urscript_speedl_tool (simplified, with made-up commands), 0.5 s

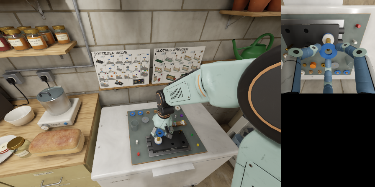R 105 543 335, 0 100 0, -93 0 36, 38, tips 0 -26 147, 24 14 147, -23 13 147. Base. Camera 704, 0 63 78, 100 0 0

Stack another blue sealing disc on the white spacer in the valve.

speedl(in_tool([-0.002, 0.000, 0.021, 0.00, 0.00, 0.00]), a=5)
rq_move(213)
set_thumb([0.000, 0.000, 0.000])
set_index([0.000, 0.000, 0.000])
set_middle([0.000, 0.000, 0.000])
set_base([0.000, 0.000, 0.000])
